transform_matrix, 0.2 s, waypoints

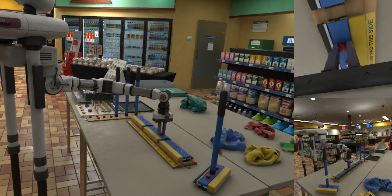R 766 -309 60, 0 0 -100, -91 41 1, 17. Base. Camera -286 -1088 583, 73 64 -24, 66 -74 6
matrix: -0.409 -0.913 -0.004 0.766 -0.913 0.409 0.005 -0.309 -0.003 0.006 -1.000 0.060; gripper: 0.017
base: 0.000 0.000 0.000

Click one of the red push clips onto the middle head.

matrix: -0.409 -0.913 -0.006 0.766 -0.913 0.409 0.007 -0.309 -0.004 0.008 -1.000 0.062; gripper: 0.000
